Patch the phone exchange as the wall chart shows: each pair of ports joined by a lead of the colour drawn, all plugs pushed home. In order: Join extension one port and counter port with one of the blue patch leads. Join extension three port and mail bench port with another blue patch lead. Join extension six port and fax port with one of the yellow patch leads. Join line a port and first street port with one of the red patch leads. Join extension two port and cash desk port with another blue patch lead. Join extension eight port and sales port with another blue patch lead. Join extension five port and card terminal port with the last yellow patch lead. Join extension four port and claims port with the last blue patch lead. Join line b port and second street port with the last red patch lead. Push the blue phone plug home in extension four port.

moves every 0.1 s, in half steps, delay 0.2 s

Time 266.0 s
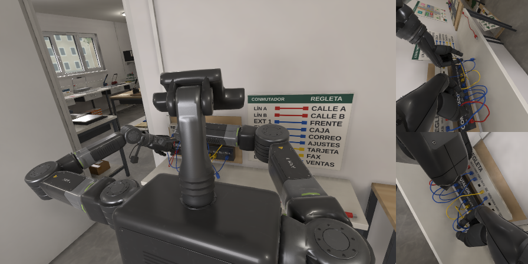C521 R489612451521598499503500600000t515541624i522562628m507545563r490542556l479541551e549568389 L453607467505577564400500508009t515470624i515436625m507456575r490460566l479461560e370582391

Rt500495500i500497499
Rt499494500i499497499
Rt499494500i500497499
Rt499493501i500496499
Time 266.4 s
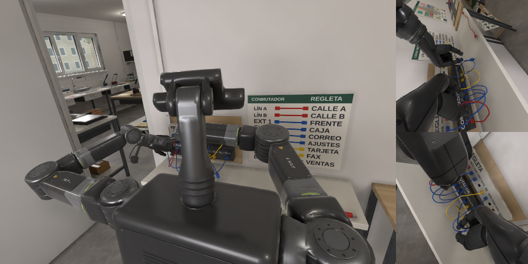C521 R489612451521598500503500600000t515538624i522559627m507545563r490542556l479541551e549568389 L454607467505577564400500508009t515470624i515436625m507456575r490460566l479461560e370582391

R499496493t499492501i500496499
R496496487t498492501
R493496479t498493500
R492494474t499495500
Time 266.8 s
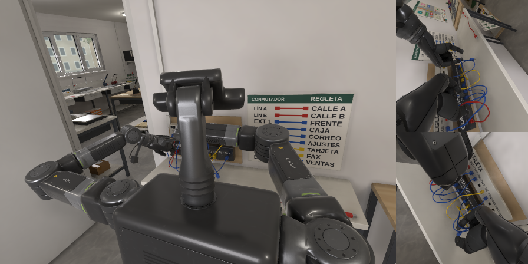C521 R488612450521598499503500600008t514529624i522558627m507545563r490542556l479541551e549568389 L454607467505577564400500508009t515470624i515436625m507456575r490460566l479461560e370582391

R492494472
R491494470i499494499
R491494473i499494499
R492492477i500494499
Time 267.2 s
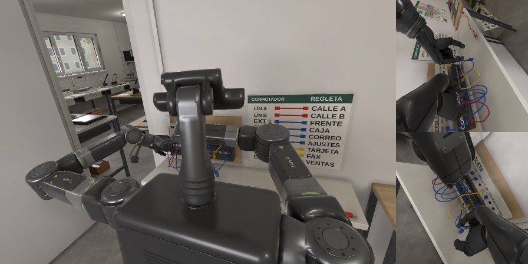C521 R487612447521598500504500600018t513523625i522565628m507545563r490542556l479541551e550568389 L454608467505577564400500508009t515470624i515436625m507456575r490460566l479461560e370582391

Ri500494499
Ri501494500
Ri500494500
R496494490i500494500
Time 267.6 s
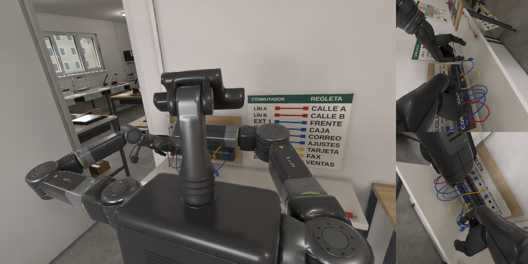C521 R486612445521598499504500600023t513522625i522574629m507545563r490542556l479541551e550567389 L454607467505577564400500508009t515470624i515436625m507456575r490460566l479461560e370582390

Ri500494500
hold
Rt502502500i499502500m500499505r500499505l500499504
R499496496t502506500i492524496m500499512r500498510l500498509
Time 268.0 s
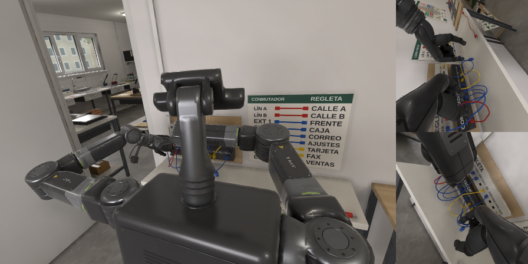C521 R486611444521598499504500600025t513522625i523578630m507545563r490542556l479541551e549567389 L454607467505577564400500508009t515470624i515436625m507456575r490460566l479461560e370582390

R500496503
R505498514t501505500
R511500526t501504500
R515502530t501504500
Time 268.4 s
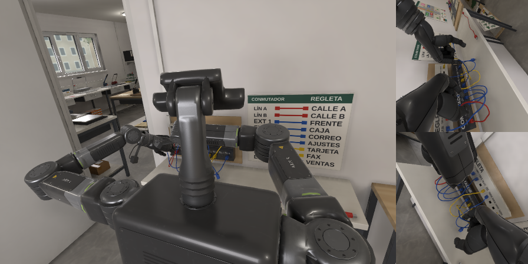C521 R486611445521598500503500600029t514527625i516598626m507544574r490540566l479539559e549568389 L453607467505577564400500508009t515470624i515436625m507456575r490460566l479461560e370582390

R513502529
R508500520t500502500
R505500511t500502500
hold
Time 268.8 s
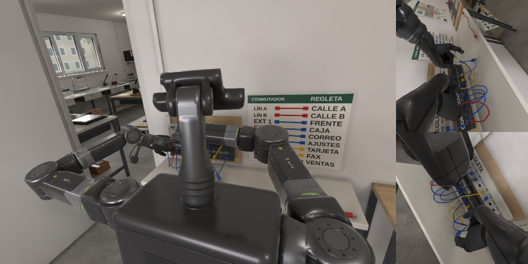C521 R488612450521598499503500600026t515531625i515601625m507544575r490540566l479539560e549569389 L453607467505577564400500508009t515470624i515436625m507456575r490460566l479461560e370582391

hold
R501494499501500501500t500502500e499494499
R501488501504498502500t500502500e499490499
R501480507506494503500t500502500e501490499
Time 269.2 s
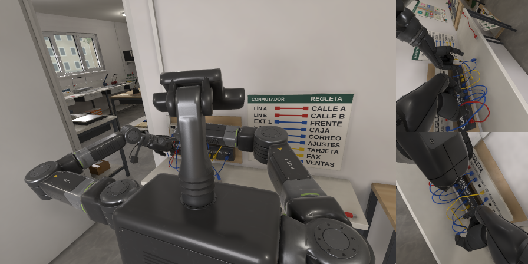C521 R488612452521598499503500600024t515533625i515601625m507544575r490540566l479539560e548569390 L453607467505577564400500508009t515470624i515436625m507456575r490460566l479461560e370582391

R500474511508492503500t499503500e501490499
R498470513510492504500
R498468513511492503500t500503500
R500470514510490504500t500503500e506486497
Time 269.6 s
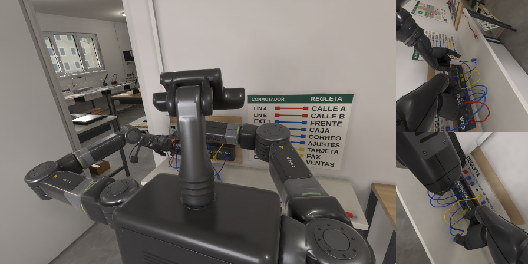C521 R488608454519598505499495600022t515536625i515601625m507544575r490540566l479539560e550567389 L453607467505577564400500508009t515470624i515436625m507456575r490460566l479461560e370582391

R501472516510490504500t500503500e506474494
R501472518510492504500t500503500e504474493
R498472518510492504500t500504500e503484494
R500476520510492504500t500502499i501500500
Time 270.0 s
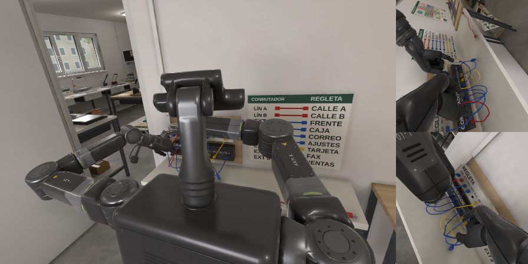C521 R488603458516598513493488599018t515539625i515601625m507544575r490540566l479539560e552564388 L454607467505577564400500508009t515470624i515436625m507456575r490460566l479461560e370582391

R501476521510492504500t500506498i500495501m500499499r500500499l500500499
R501478518508494503500t500501500i500498500m500499500r500501500
R500482514508494503500i500500499
R500488506t500499501i500503498l501500500
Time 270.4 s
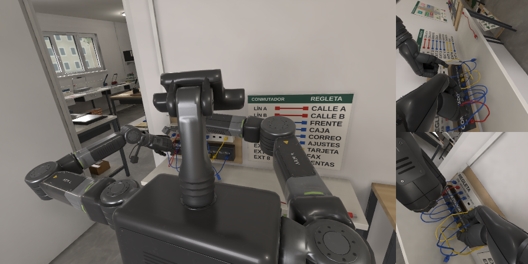C521 R487598463512597520488482598011t515544623i515595627m507544574r490540566l478539560e553562388 L453607467505577564400500508009t515470624i515436625m507456575r490460566l479461560e370582391

hold
Ri500504498r500499500
Ri500504498
Rt500501499i500506498
Rt501505498i500502500m500500498r500500498l500500499
Rt501509496i500497500m500500497r500500497l500500497
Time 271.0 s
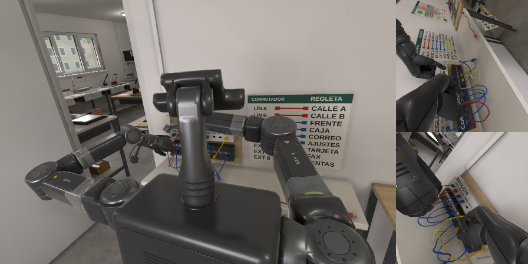C521 R487596465511597523486479597010t515543624i515593627m507543574r490540566l479539559e553562388 L453607467505577564400500508009t515470624i515436625m507456575r490460566l479461560e370582391

Ri500495501m500500497r500500497l501500497
Rt500506498i500495501m500500497r500500497
Rt499492503i500505498m500500503r500500503l500500503
Ri500507498
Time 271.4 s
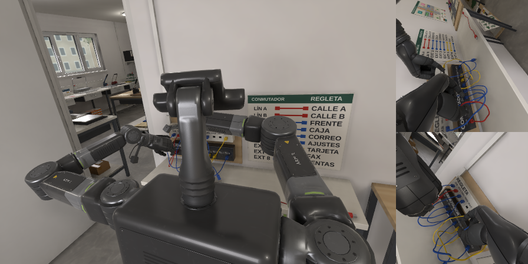C521 R487596465511597523486479597000t516552621i515591628m507543571r490540563l479539557e553562388 L453607467505577564400500508009t515470624i515436625m507456575r490460566l479461560e370582391

Ri500507498
Rt500497501i500506498
Ri500505498
Ri500505498
Ri500507498m500500499r500500499
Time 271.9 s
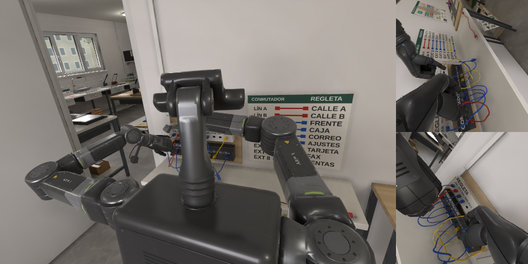C521 R487596465511597523486479597010t515543624i515593627m507543575r490540566l479539560e553562388 L453607467505577564400500508009t515470624i515436625m507456575r490460566l479461560e370582391

Rt501505498i500502500m500500498r500501498l500500498
Rt501509496i500497500m500500497r500500497l501500497
Rt501509496i500495501m500500497r500500497
Ri500495501m500500497r500500497l501501497
Rt500503499m500500497r500500497
Ri500498500m500500497r500500497l500500498
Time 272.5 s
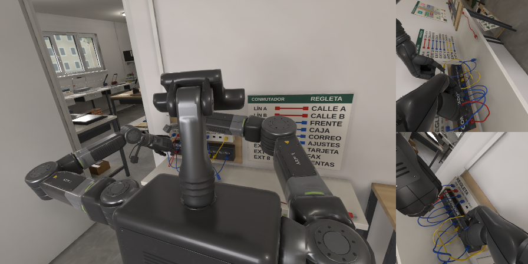C521 R487596465511597523486479597002t516551621i515591627m507543572r490540564l479539557e553562388 L453607467505577564400500508009t515470624i515436625m507456575r490460566l479461560e370582391

Rm500500497r500500497l500500498
Rm500500497r500500497l500500498
Rm500500497l500501498
Rm500500497r500501498l500501498
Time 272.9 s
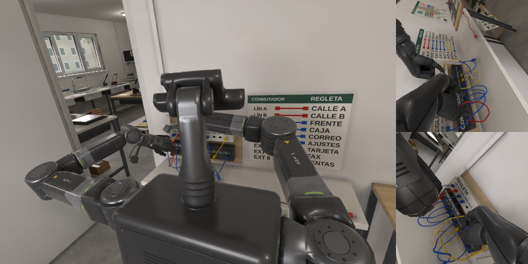C521 R487596465511597523486479597000t516553620i515588628m507543568r491540560l479539555e553562388 L453607467505577564400500508009t515470624i515436625m507456575r490460566l479461560e370582391

Rm500500497
Rm500501498r499501498l500501499
Rm500501498r499501499l500501499
Rm500501499
Rm500501499r500502499
hold
hold
hold
Ri500499500
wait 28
R510508496499492499500t499479504i500510497m500498512r500497510l501497509
R519518493497484497500i500504497
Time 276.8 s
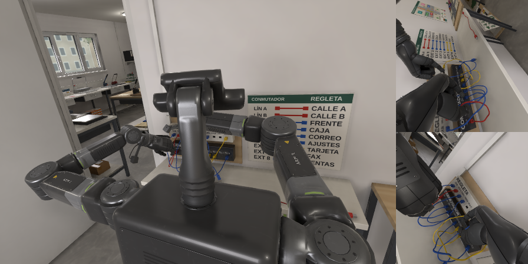C521 R487596465511597523486479597000t516553620i515587628m507545563r490543556l478542551e553562388 L453607467505577564400500508009t515470624i515436625m507456575r490460566l479461560e370582391

R527530491493478496500i499498498
R529534489493474496500i500490499
R530536488493472496500i500487500
R530536488493472496500i500487500
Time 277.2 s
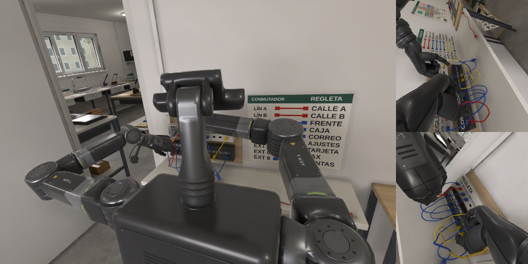C521 R490601464511597521475483595018t515534624i515589625m507543574r490540566l479538560e558564388 L454607467505577564400500508009t515470624i515436625m507456575r490460566l479461560e370582391

R529534489493474496500i500487500
R523528489493478496500i500488500
R516516493497488497500i500488500
Rt500503499i500496499l500501499
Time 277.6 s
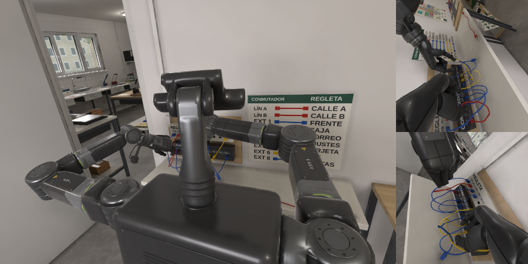C521 R496609462510598518457488589011t515533624i515573625m507543574r490540566l479538560e567569387 L454607467505577564400500508009t515470624i515436625m507456575r490460566l479461560e370582391

Rt502519494i503483495m500500497r500501498l500501498
Rt500499500i500497500m499500500r500501500l500501500
Rt501505498i501492498m500500499r500500499l500500499
Rt501514494i502484494m500500498r500500498l500500498
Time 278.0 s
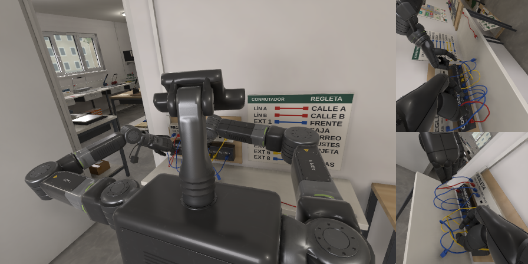C521 R497610461510598518453489588000t516542622i517559623m507543573r490540565l479539559e569571387 L453607467505577564400500508009t515470624i515436625m507456575r490460566l479461560e370582391

Rt499494502i499504501m500500501r500500501l500500501
hold
R500500497500498500500t499487503i498511503r500500502l500500502
R502502496t500489501i499508501
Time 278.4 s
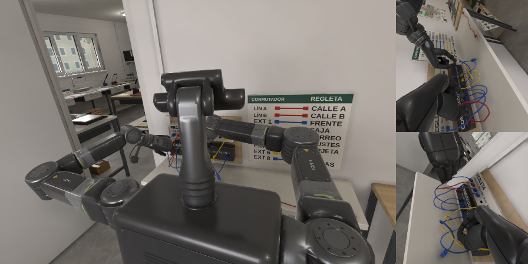C521 R497610461510598518454489588000t515541622i516556623m506543573r490540565l479539559e569571387 L453607467505577564400500508009t515470624i515436625m507456575r490460566l479461560e370582391

R502504496t500492500i499506500
R502506496i500504500
R502510496e494498503
R502516496
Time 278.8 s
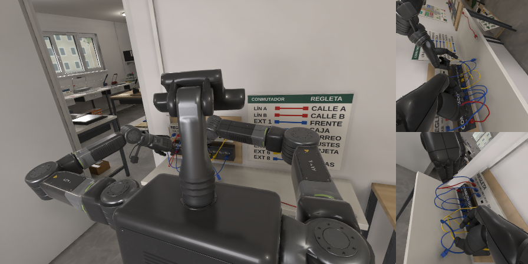C521 R497611461510598518453489587013t515527624i515567625m506543574r490541566l478539560e569572387 L454607467505577564400500508009t515470624i515436625m507456575r490460566l479461560e370582391

R500520497500500500500
R500524497
R500520497
R502512496
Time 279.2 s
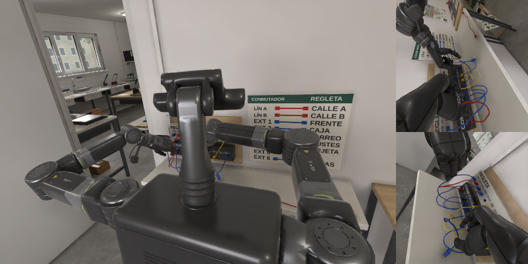C521 R497615461510598517453490588015t515526624i515568625m506543574r490541566l478539560e570572387 L454607467505577564400500508009t515470624i515436625m507456575r490460566l479461560e370582391

R503504497
R501500499
hold
hold
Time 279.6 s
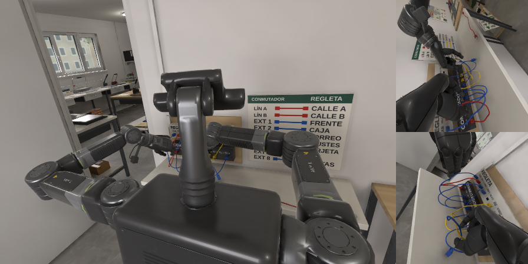C521 R497618461511598517453490588015t515526624i515568625m506543574r490541566l478539560e570574387 L454607467505577564400500508009t515470624i515436625m507456575r490460566l479461560e370582391

Rt501502500i500498500
Rt500504500i500496500
hold
Rt500504500i500496500
Rt500503500i500496500
Rt500503500i500496500
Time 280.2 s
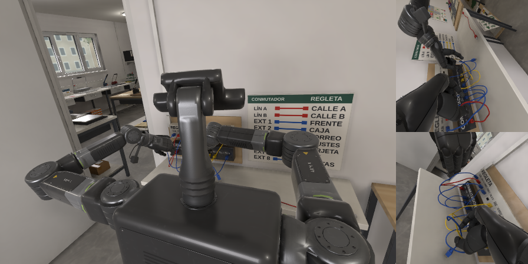C521 R497618461510598517453490588009t515529624i515564625m506543574r490541566l478539560e570574387 L454607467505577564400500508009t515470624i515436625m507456575r490460566l479461560e370582391

Rt500503500i500496500
Rt500503500i500496500
Rt500503500i501496500
Rt500503500i501495500
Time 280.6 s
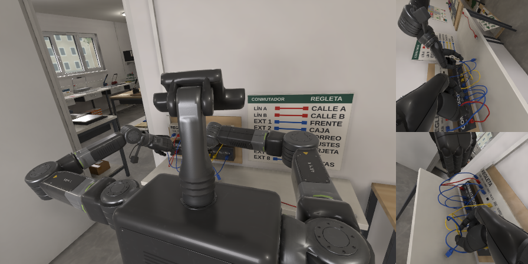C521 R497618461510598517453490588004t515533624i516560625m506543574r490541566l478539560e570574387 L454607467505577564400500508009t515470624i515436625m507456575r490460566l479461560e370582391

Rt500503500i501495500
Rt500503500i500495500
Rt500503501i500495500
Rt500503500i501495499
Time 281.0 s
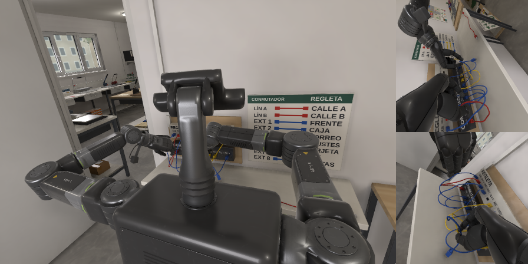C521 R497618461510598517453490588000t515537624i517554626m506543574r490541566l478539560e570574387 L454607467505577564400500508009t515470624i515436625m507456575r490460566l479461560e370582391

Rt500505500i501494498
Rt500507499
Rt500509498i501493498
Rt501516495i502487495m500500497r500500498l501500498
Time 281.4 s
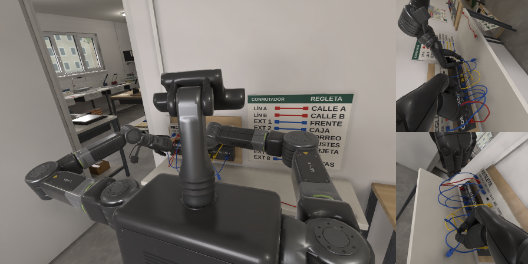C521 R497618461510598517453490588000t515536625i517551625m506543574r490541566l478539560e570574387 L454607467505577564400500508009t515470624i515436625m507456575r490460566l479461560e370582391

Rt502522492i504480492r500500497
R500496497t502522492i504479491m500500497l501500497
R499494496m500500497r500500497
R492486491m500500497r500500497l501500498
R485478487501500499500m500500497l500500498
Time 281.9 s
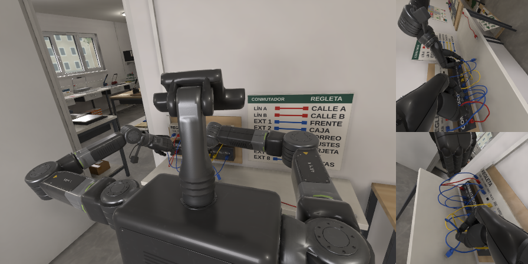C521 R497618461510598517453490588000t515538625i517550625m506543571r490540564l479539558e570574387 L454607467505577564400500508009t515470624i515436625m507456575r490460566l479461560e370582391

R479472484503500497500m500500497r500500497l500500498
R476470484503502497500m500500497l500500498
R475470482504502499500m500500497r500501497l500501498
R475470482504500499500m500500497l500501498
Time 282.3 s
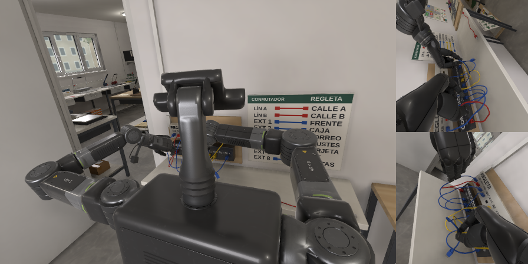C521 R494615460511598518453489587000t515538625i517550625m506543568r490540561l479540555e568572387 L454607467505577564400500508009t515470624i515436625m507456575r490460566l479461560e370582391

R476470484504500499500r500501498l500501498
R479470484503500497500m500501498l500501498
R478470482503502497500r499501498
R475470482503500497500m500501499l500501499e479474498
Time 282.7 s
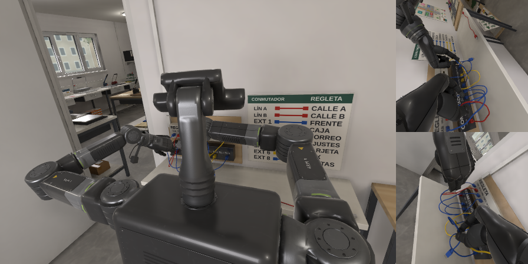C521 R489609457513597521453487587000t515538625i517550625m506543564r490541558l479541552e565569387 L453607467505577564400500508009t515470624i515436625m507456575r490460566l479461560e370582391

R481474485503500497500r499501499
R486482488r500501500
R493490493
hold
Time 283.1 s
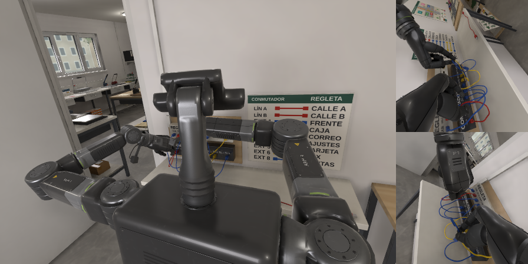C521 R485603454515596522453487587000t515538625i517550625m506545563r490542556l478542551e561564387 L453607467505577564400500508009t515470624i515436625m507456575r490460566l479461560e370582391

hold
hold
hold
hold
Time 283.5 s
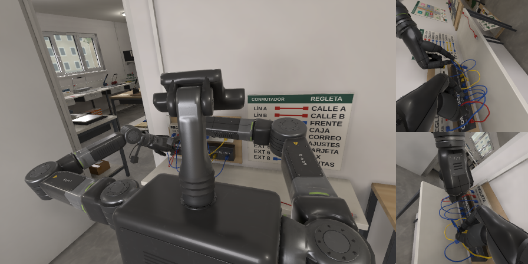C521 R484603454515596523453487587000t515538625i517550625m506545563r490543556l478542551e560563387 L454607467505577564400500508009t515470624i515436625m507456575r490460566l479461560e370582391

R500492497503500500500
R499486499
R494476500504500499500
R492472500504498496500
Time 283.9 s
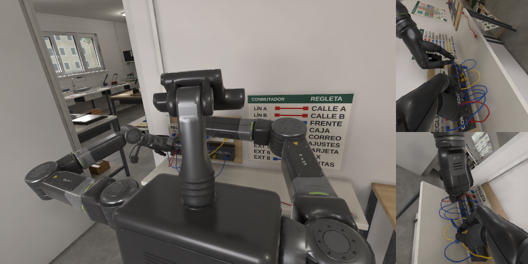C521 R483602454515596523453486587000t515538625i517550625m506545563r490543556l478542551e560563387 L454607467505577564400500508009t515470624i515436625m507456575r490460566l479461560e370582391

R492468500504498496500e480468494
R492468500506498497500e480458491
R492466500506498497500e483466491
R492468500506498497500e482478495
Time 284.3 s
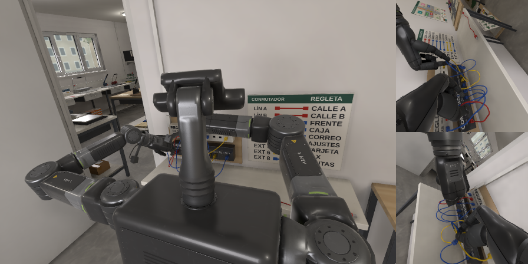C521 R482598454517595526452485587000t515538625i517551625m506545563r490543556l478542551e558560387 L453607467505577564400500508009t515470624i515436625m507456575r490460566l479461560e370582391

R497472503506498497500
R501472507506498497500
R505478509
R507478510504498499500
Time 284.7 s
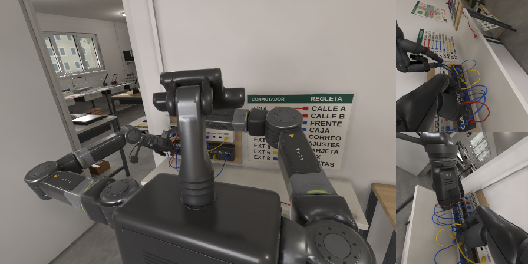C521 R480591455518594530451483585000t515538625i517551625m506545563r490543556l478542551e555554385 L453607467505577564400500508009t515470624i515436625m507456575r490460566l479461560e370582391

R507478510506498497500
R507478510506498497500
R507478510506500497500
R507478510
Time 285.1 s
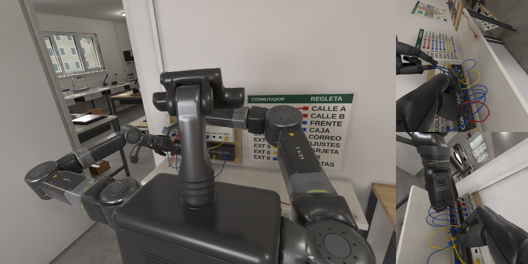C521 R482587458519592533449481584000t515538625i517551625m506545563r490543556l478542551e555553385 L454607467505577564400500508009t515470624i515436625m507456575r490460566l479461560e370582391

R505482509503498497500
R506486506
hold
R501494499503500500500
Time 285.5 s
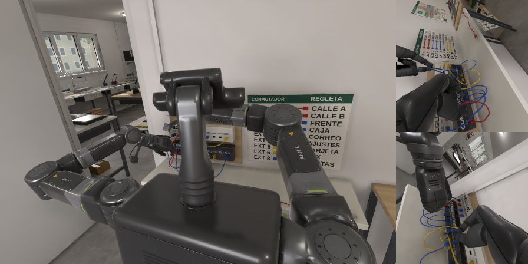C521 R483584461521591535449480584000t515538625i517551625m506545563r490543556l478542551e554552384 L453607467505577564400500508009t515470624i515436625m507456575r490460566l479461560e370582391

hold
hold
R502498496
hold
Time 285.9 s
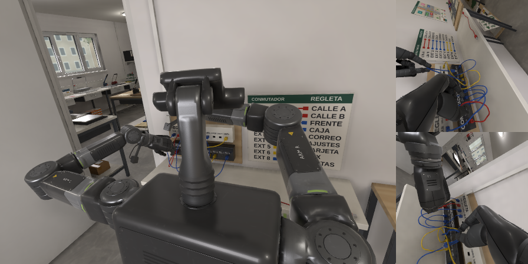C521 R483583462521591536448479583000t515538625i517551625m506545563r490543556l478542551e554552384 L454607467505577564400500508009t515470624i515436625m507456575r490460566l479461560e370582391

R502502493499502501500
R499508487494504503500
R498518480490506507500
R495528472486508508500
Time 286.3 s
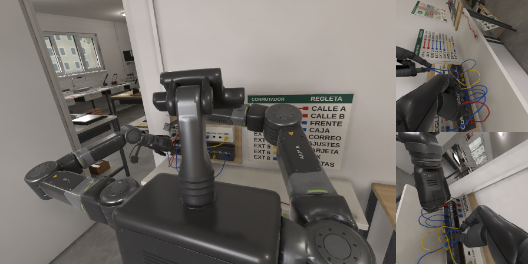C521 R483584461521591535449479584000t515538625i517551625m506545563r490543556l478542551e554552384 L453607467505577564400500508009t515470624i515436625m507456575r490460566l479461560e370582391

R497534467484510510500
R494536464483512511500e496508504
R495540466484510510500
R498542469489506505500
